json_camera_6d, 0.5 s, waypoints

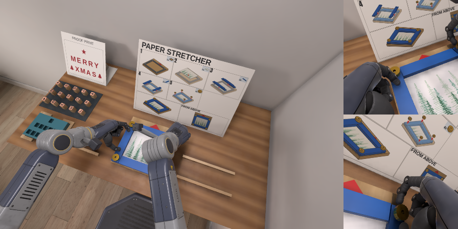R 8 99 666, -4 47 88, 56 -72 41, 13, tips 7 28 106, 28 66 108, 7 45 70, -10 41 62, -22 41 56. L -191 97 646, 37 56 74, -32 83 -47, 44, tips 14 -7 123, 15 -90 124, 7 -43 74, -10 -40 66, -21 -39 59. Base. Camera 1470, 4 -47 -88
{"right": {"position": [0.008, 0.099, 0.666], "rotation": [-0.829, -0.508, 0.233, 0.558, -0.724, 0.407], "gripper": 0.013, "thumb": [0.007, 0.028, 0.106], "index": [0.028, 0.066, 0.108], "middle": [0.007, 0.045, 0.070], "ring": [-0.010, 0.041, 0.062], "little": [-0.022, 0.041, 0.056]}, "left": {"position": [-0.191, 0.097, 0.646], "rotation": [0.874, 0.067, -0.481, -0.319, 0.826, -0.466], "gripper": 0.044, "thumb": [0.014, -0.007, 0.123], "index": [0.015, -0.090, 0.124], "middle": [0.007, -0.043, 0.074], "ring": [-0.010, -0.040, 0.066], "little": [-0.021, -0.039, 0.059]}, "base": [0.000, 0.000, 0.000]}

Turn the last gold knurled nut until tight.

{"right": {"position": [0.008, 0.098, 0.667], "rotation": [-0.829, -0.508, 0.234, 0.558, -0.723, 0.407], "gripper": 0.000, "thumb": [0.011, 0.038, 0.105], "index": [0.026, 0.055, 0.106], "middle": [0.007, 0.045, 0.070], "ring": [-0.010, 0.041, 0.061], "little": [-0.021, 0.041, 0.056]}, "left": {"position": [-0.191, 0.104, 0.655], "rotation": [0.877, 0.062, -0.476, -0.315, 0.822, -0.474], "gripper": 0.028, "thumb": [0.013, -0.015, 0.123], "index": [0.014, -0.092, 0.125], "middle": [0.007, -0.043, 0.074], "ring": [-0.010, -0.040, 0.066], "little": [-0.021, -0.038, 0.059]}, "base": [0.000, 0.000, 0.000]}
